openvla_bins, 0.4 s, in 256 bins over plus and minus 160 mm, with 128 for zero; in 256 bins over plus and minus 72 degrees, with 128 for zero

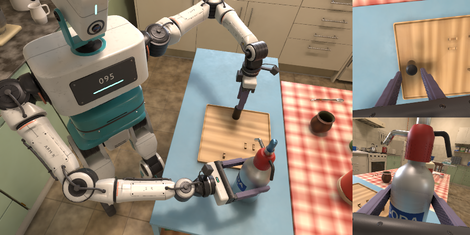R 271 189 784, 96 -13 25, 26 75 -61, 96. L 281 -70 1026, 0 63 78, -15 77 -62, 51. Base. Camera 1677, 0 -63 -78

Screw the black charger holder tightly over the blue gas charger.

128 128 128 128 128 128 171 128 150 154 128 128 128 101 128 128 128
